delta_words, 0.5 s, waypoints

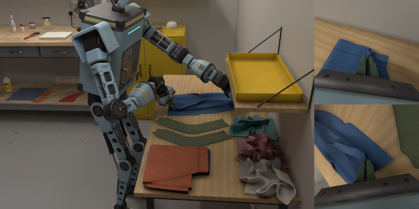R 64 881 1731, 46 85 25, -57 50 -65, 3. L 475 884 1816, 69 69 21, 9 21 -97, 7. Base. Camera 1717, -2 45 89, 100 4 0

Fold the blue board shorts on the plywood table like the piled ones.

R left 10 up 2 tipaway 0 close 3 L left 8 up 3 near 2 tipaway 0 close 1 B500500500
